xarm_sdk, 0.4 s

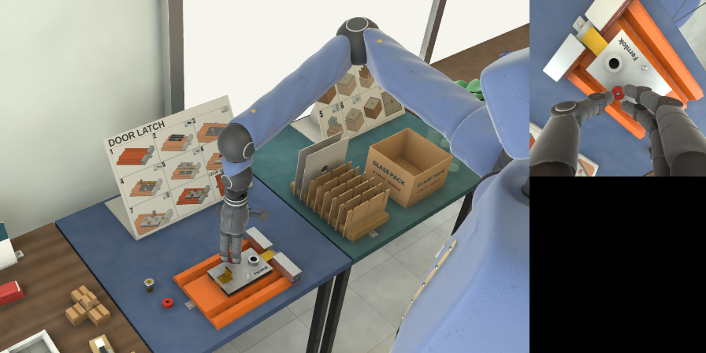R 672 -110 74, -1 -1 -100, -39 92 0, 13, tips 0 -18 177, 15 17 178, -15 17 178. Base. Camera 73 862 1283, 37 -68 -64, -85 -52 7
arm.set_servo_cartesian([671.7, -110.2, 74.4, -179.8, -0.5, -156.9])
arm.set_gripper_position(71)
arm.move_thumb(0.0, -18.3, 176.6)
arm.move_index(15.2, 17.1, 178.2)
arm.move_middle(-15.2, 16.6, 178.0)
base.move(0.0, 0.0, 0.0)

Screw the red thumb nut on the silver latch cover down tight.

arm.set_servo_cartesian([673.4, -109.2, 75.2, -180.4, -0.6, -112.1])
arm.set_gripper_position(70)
arm.move_thumb(0.0, -17.9, 176.0)
arm.move_index(15.2, 16.9, 178.2)
arm.move_middle(-15.2, 16.4, 177.8)
base.move(0.0, 0.1, 0.0)
